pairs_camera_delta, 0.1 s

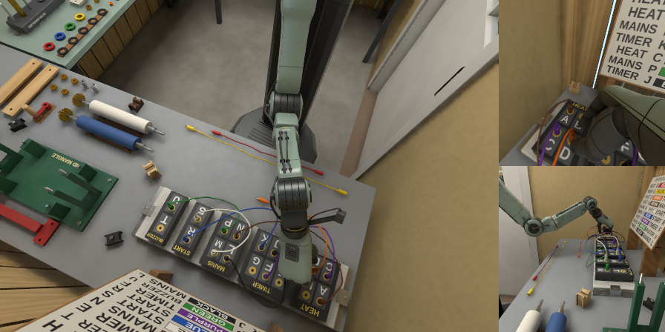R 167 276 693, 42 44 79, -31 89 -33, 13, tips 20 33 149, 20 79 151, 8 52 89, -14 48 79. Base. Camera 852, 2 -41 -91

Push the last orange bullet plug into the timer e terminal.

position x=-7 y=-17 z=-35 rotation rx=+1.2 ry=-3.3 rz=+0.9 grip=-2 thumb thumb_x=+0 thumb_y=+0 thumb_z=+0 index index_x=+0 index_y=-1 index_z=+0 middle middle_x=+0 middle_y=+0 middle_z=+0 ring ring_x=+0 ring_y=+0 ring_z=+0 | base forward=+0 left=+0 turn_left=+0.0
